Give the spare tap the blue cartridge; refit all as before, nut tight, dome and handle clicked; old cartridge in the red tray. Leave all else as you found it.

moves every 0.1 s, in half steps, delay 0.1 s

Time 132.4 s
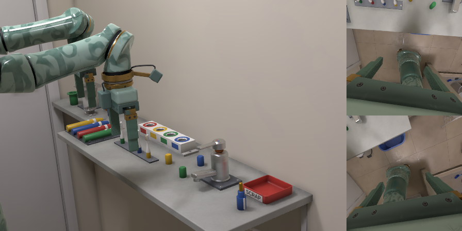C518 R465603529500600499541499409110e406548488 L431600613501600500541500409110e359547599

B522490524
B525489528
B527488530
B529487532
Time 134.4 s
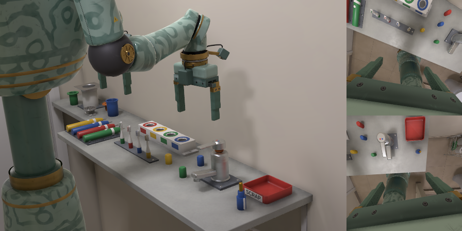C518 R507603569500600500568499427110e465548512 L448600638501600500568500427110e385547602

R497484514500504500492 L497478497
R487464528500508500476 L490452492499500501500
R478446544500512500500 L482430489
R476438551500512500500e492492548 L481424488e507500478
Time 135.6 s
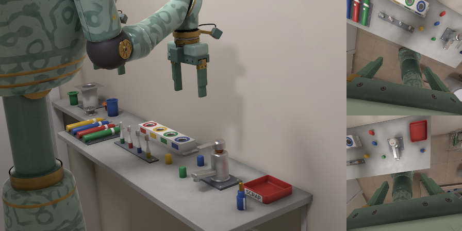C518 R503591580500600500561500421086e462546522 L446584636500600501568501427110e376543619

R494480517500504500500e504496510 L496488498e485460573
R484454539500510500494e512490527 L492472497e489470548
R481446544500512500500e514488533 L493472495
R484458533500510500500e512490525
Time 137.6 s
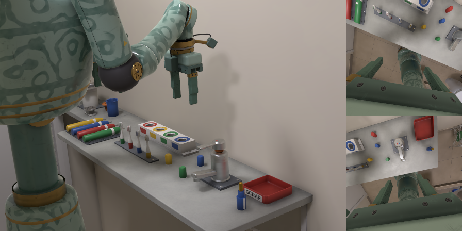C518 R500599588500600500555500416066e466560527 L445599635500600500568500427110e372546642

R500544500e499542499 L499542499e501534510
R500540500e499542501 L500540500e500534508
R499540499e500542500 L500540500e501536507
R499538499e500542500 L499540499e501534507
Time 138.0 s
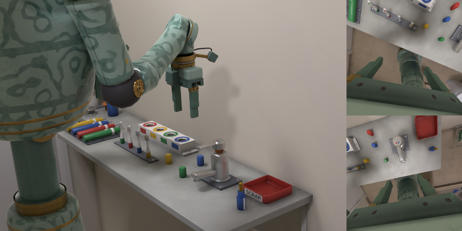C518 R500609588500600500555500416066e466569527 L445608635500600500568500427110e372554644

R499540499e500542500 L499540499e502534509
R500542500e500542500 L500540500e502534509
R500544500e500542500 L500542500e501536507
R500540500e499542501 L500540500e501536507
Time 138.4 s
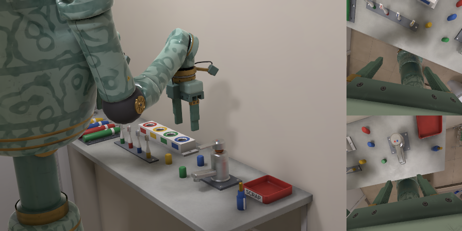C518 R500618588500600500555500416066e466578527 L445617635500600500568500427110e373561645

R500538500e499542501 L500538500e502534509
R500538500e499542501 L499538499e502534509
R499542499e500542500 L499542499e502534509
R499540499e500542500 L500540500e504532510
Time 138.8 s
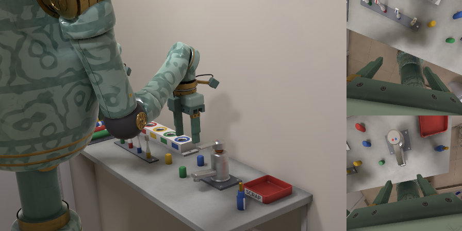C518 R500627588500600500555500416066e466587528 L444626635500600500568500427110e373569647

R500538500e499542501 L500538500e502530511
R500534500e496542504 L500534500e504530513
R500526500e493540507 L499526499e504526516
R500514500e494526505 L500514500e504512513
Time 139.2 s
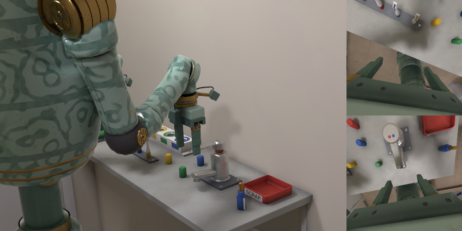C518 R500635588500600500555500416066e465596528 L444634635500600500568500427110e373576649

Le502500509
hold
hold
hold
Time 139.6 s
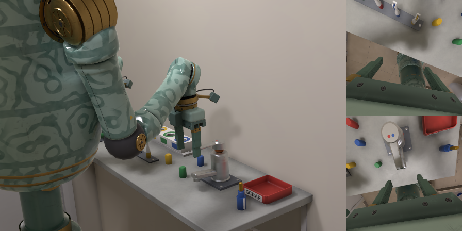C518 R500636588500600500555500416066e464600529 L445635635500600500568500427110e374577652

hold
R518500511
R537500523
R554502535
R561502539
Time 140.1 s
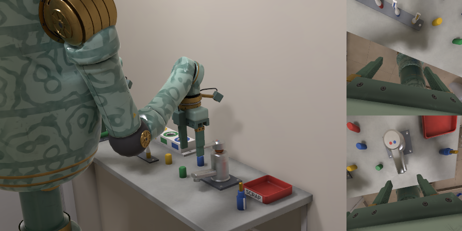C518 R503636591500600500555500416066e468598531 L444635635500600500568500427110e374577651

R552502536
R538502527501500499495
R533504521
R530506521501500499497
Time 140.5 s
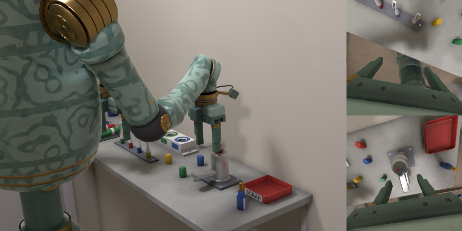C518 R515637598500600499555499416061e479592537 L445635635500600500568500427110e374577651

R528506518
R525506515
R514502509
hold
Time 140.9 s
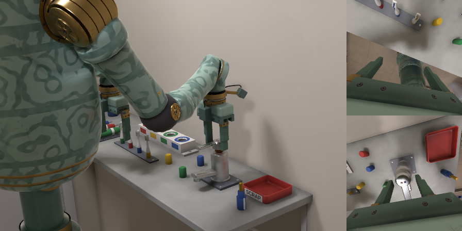C518 R521638602500600500554500416058e485588540 L445635635500600500568500427110e374577651

R500498500
R500500500
hold
hold
R501502501
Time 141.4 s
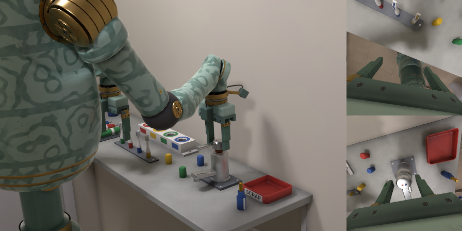C518 R522638603500600500555500416058e485588541 L445635635500600500568500427110e374577651

R503504503501500501460
R503504500501500501460
R501502499500500500460
R501502499500500500490
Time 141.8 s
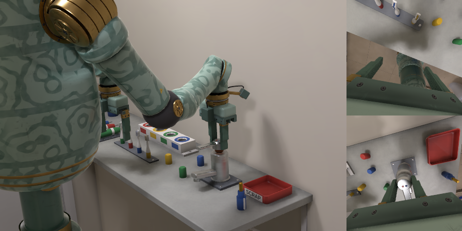C518 R522639603500600500554500416037e486587541 L444635635500600500568500427110e374577651

R500500500500500500490
R501492499500500500490
R501482499
R501470499
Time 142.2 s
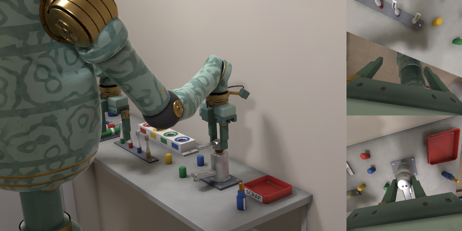C518 R522639603500600500554500416036e486587541 L445635636500600500568500427110e374577651

R499460499
R476468498
R452482498e468516497
R427498497
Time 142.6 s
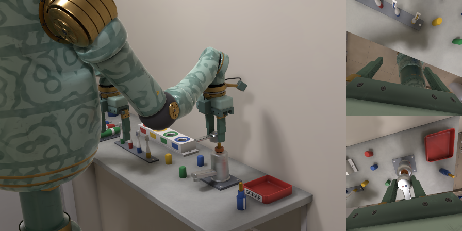C518 R519632603500600501555501416036e484588542 L445635635500600500568500427110e374577651

R407514493
R398526493
R405538494e454526474
R428564498e484518468
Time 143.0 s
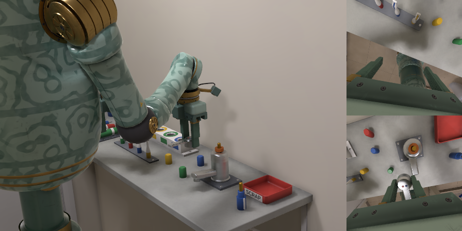C518 R499636602500600501555500416036e471594538 L444635635500600500568500427110e374577651

R453586499e503512470
R477594499e515506481
R493592498e520500490
R500570500
